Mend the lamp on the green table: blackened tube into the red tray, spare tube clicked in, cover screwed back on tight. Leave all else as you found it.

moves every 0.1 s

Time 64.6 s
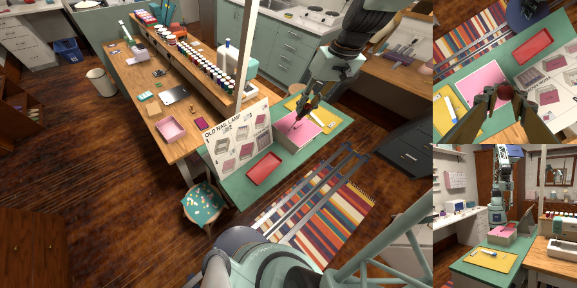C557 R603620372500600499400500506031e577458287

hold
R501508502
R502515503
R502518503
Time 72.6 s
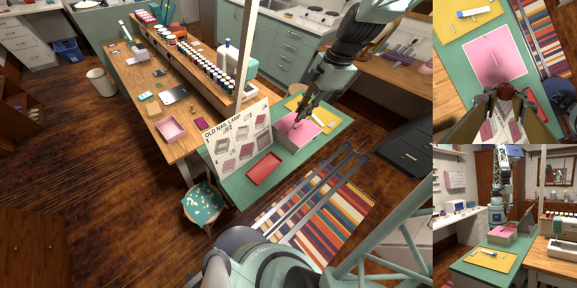C557 R604627373500600500497500400031e579461292

R500500499500541500500
R500500499500541500500
R500500499500540500500
R500502499500528500500
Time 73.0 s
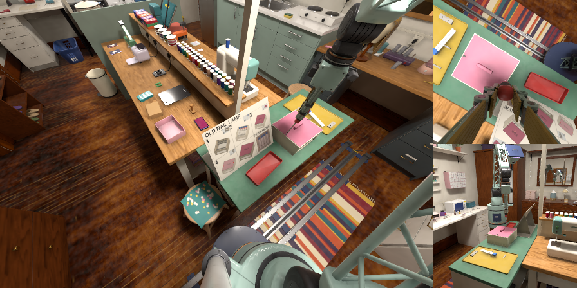C557 R604627373500600500443500418031e579461292

R500505500500510500500
R500506501500488500500
R500503501500470500500
R500502501501460500500
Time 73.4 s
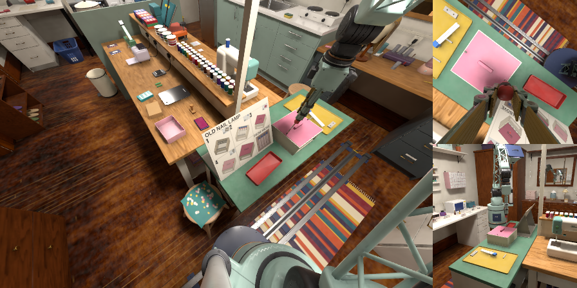C557 R604628373500600500463499407031e579461293

R500502501501457500500
R500502502500457500500
R500502502500456500500
R500502501500456500500
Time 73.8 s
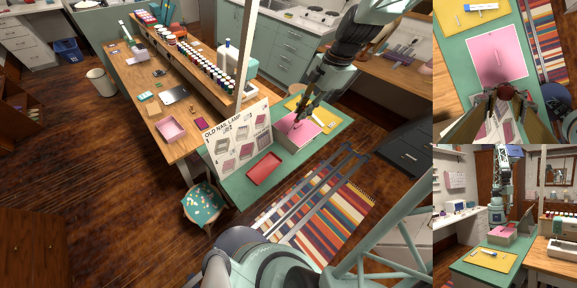C557 R604628374499600499525499403031e579462293

R499502500501457500500
R499502501501457500500
R499502501500457500500
R499502501500457500500
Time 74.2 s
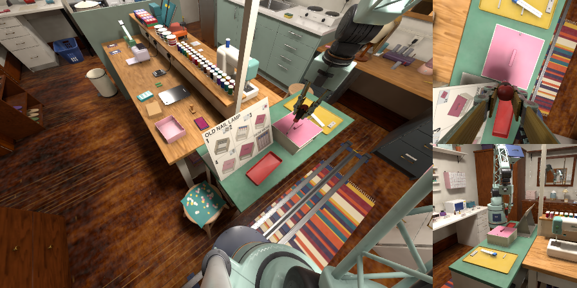C557 R604628374499600499576500435031e579462293

R498502500501457500500
R498502500501457500500
R499502500501456500500
R499502500500456500500
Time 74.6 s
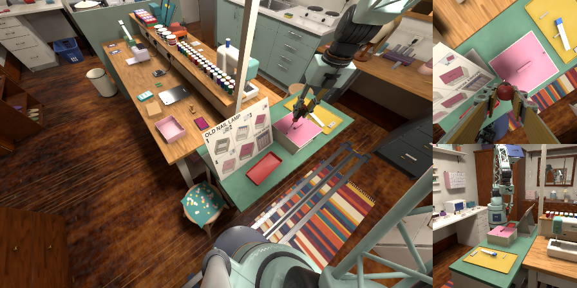C557 R604628374500600500600500492031e579461293

R499502499500457500500
R498502499500457500500
R499502499500457500500
R499502499500456500500
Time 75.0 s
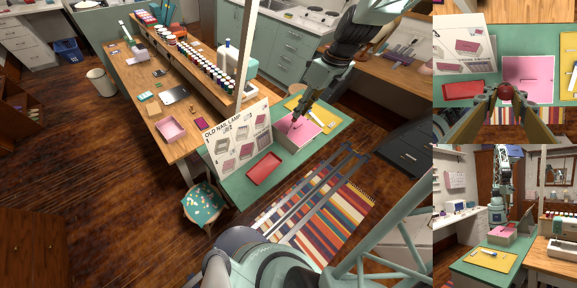C557 R603628374499600500586501551031e579461293

R499502499500456500500
R499502499500457499500
R500502498500457499500
R500502499500457500500
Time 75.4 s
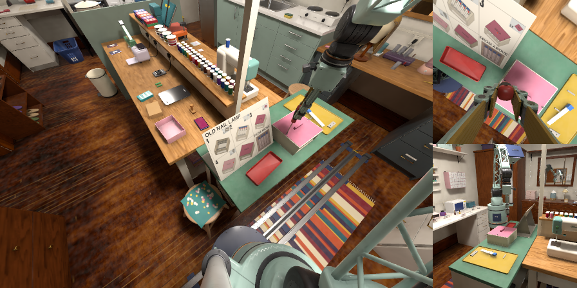C557 R603628373500600500540500592031e578461293

R501502499500457500500
R501502499500457499500
R501502499500456499500
R501502499501456499500
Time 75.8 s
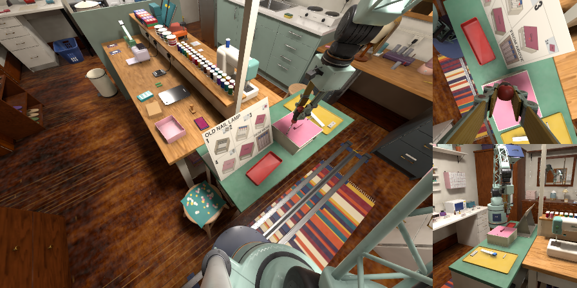C557 R603628373499600499479500598031e579461293

R501502499501457499500
R501502499501457499500
R501502500500457499500
R501502500500456500500
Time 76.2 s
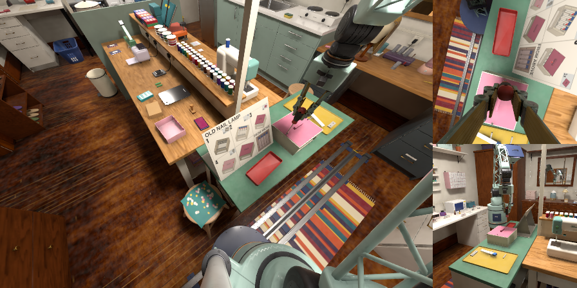C557 R603628373500600499426500567031e579461292

R501502500501467500500
R501502499501484500500
R500502500
hold
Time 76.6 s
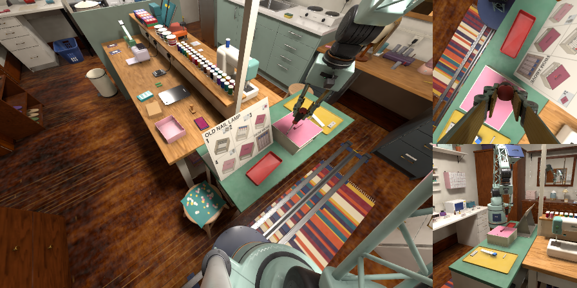C557 R603628372499600500413500550031e579461292

hold
R500500500500504500500
R500497501500510500500
R500495501500521500500
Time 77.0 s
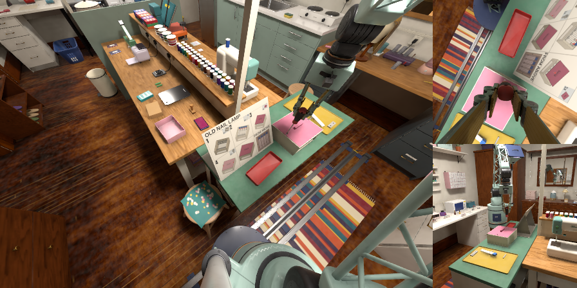C557 R603627373499600499419500559031e579461292

R499496501500532499500
R499499500500539499500
R499501501500541499500
R499500501500541500500
